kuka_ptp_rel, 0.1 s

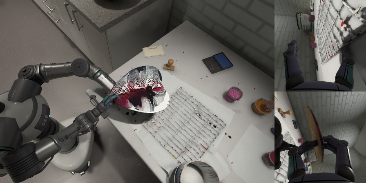R joints 133 4 44 100 -20 55 -18, 443 78 204, 73 64 25, -19 -17 97, 0, tips 0 -9 84, 8 2 84, -8 2 85. L joints 99 16 60 59 11 21 -73, 603 80 57, 94 -26 -22, -22 6 -97, 83, tips 0 50 96, 8 -50 96, -8 -50 97. Torso joints 99. Camera 527 -203 793, -1 46 -89, 100 5 2

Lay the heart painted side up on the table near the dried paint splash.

R: GRIP(0.0)
L: PTP_REL {A1 -3.43, A2 -2.92, A3 3.91, A4 -5.90, A5 -7.57, A6 -0.05, A7 3.47}
